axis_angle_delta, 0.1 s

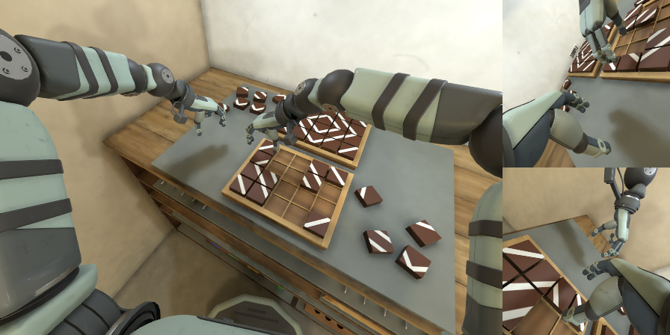R 538 49 104, -1 0 -100, 36 93 0, 65, tips 13 0 105, 20 78 106, 6 78 105, -8 34 55. L 584 214 104, 0 1 -100, -71 70 0, 65, tips 13 0 105, 20 -79 105, 6 -78 106, -9 -34 56. Base. Camera 130 11 522, 61 11 -79, 17 -99 0

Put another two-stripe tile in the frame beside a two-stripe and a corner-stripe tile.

right position: 0.0 0.1 0.0; rotation: -0.99 -0.11 -0.03 0.1; gripper: 6.5; thumb: 0.0 0.1 0.0; index: 0.0 0.0 0.0; middle: 0.0 0.0 0.0; ring: 0.0 0.0 0.0
left position: 0.0 0.1 0.0; gripper: 6.5; thumb: 0.0 0.0 0.0; index: 0.0 0.0 0.0; middle: 0.0 0.0 0.0; ring: 0.0 0.0 0.0
base: -0.2 1.7 -2.7
